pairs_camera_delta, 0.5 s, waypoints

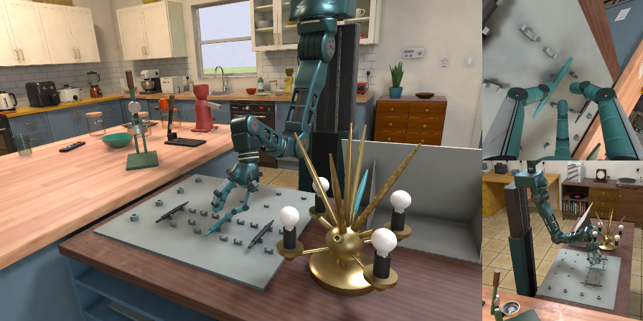R -53 139 888, -53 84 13, -82 -54 18, 28, tips 0 -22 153, 19 11 152, -19 11 152. Base. Camera 481, -6 -95 -31

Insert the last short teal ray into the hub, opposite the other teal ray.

position x=-6 y=+8 z=+20 rotation rx=+6.6 ry=+12.9 rz=-4.9 grip=+1 thumb thumb_x=+0 thumb_y=+0 thumb_z=+0 index index_x=+0 index_y=+0 index_z=+0 middle middle_x=+0 middle_y=+1 middle_z=+0 | base forward=+0 left=+0 turn_left=+0.0
